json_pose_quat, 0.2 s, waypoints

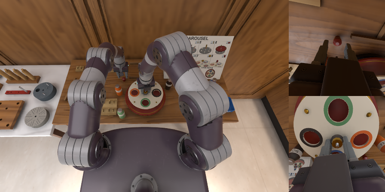R 428 -7 114, 1 1 -100, -21 98 0, 33. L 583 153 58, -1 0 -100, 0 -100 0, 45. Base. Head 0 62. Camera 8 1 840, 47 0 -88, 0 -100 0
{"right": {"position": [0.428, -0.007, 0.114], "rotation": [0.005, -0.108, 0.994, 0.002], "gripper": 0.033}, "left": {"position": [0.583, 0.153, 0.058], "rotation": [0.000, -1.000, 0.000, 0.005], "gripper": 0.045}, "base": [0.000, 0.000, 0.000], "head": [-0.001, 1.083]}

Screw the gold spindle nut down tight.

{"right": {"position": [0.429, -0.007, 0.113], "rotation": [0.005, -0.111, 0.994, 0.003]}, "left": {"position": [0.583, 0.152, 0.058], "rotation": [0.005, -1.000, 0.003, 0.004]}, "base": [0.000, -0.001, 0.000], "head": [-0.006, 1.082]}
